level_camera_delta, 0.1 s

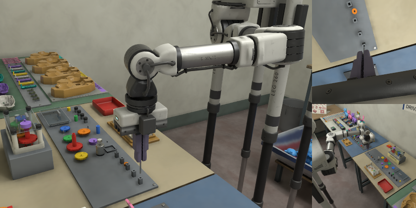R -26 379 611, 0 100 0, 89 0 45, 2. Base. Camera 457, 1 38 93, 100 -3 0

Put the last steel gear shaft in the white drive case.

R496462526500500500498
